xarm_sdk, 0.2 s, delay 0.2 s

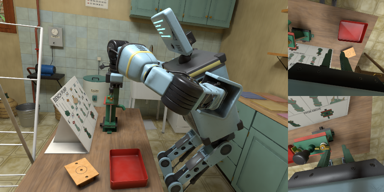R 505 -94 217, 0 0 -100, 0 -100 0, 38. L 500 241 277, 0 -1 -100, 5 100 -1, 26. Base. Camera 512 928 537, -18 -93 -32, -98 15 11
right.set_servo_cartesian([505.5, -94.0, 216.7, -179.8, -0.1, -0.2])
right.set_gripper_position(294)
left.set_servo_cartesian([500.4, 240.9, 276.7, -179.4, 0.0, 177.0])
left.set_gripper_position(204)
base.move(0.0, 0.0, 0.0)

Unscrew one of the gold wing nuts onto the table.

right.set_servo_cartesian([513.4, -95.5, 216.8, -179.9, -0.1, -0.2])
left.set_servo_cartesian([500.5, 241.1, 276.7, -179.4, 0.0, 177.1])
base.move(0.1, 0.1, 0.0)
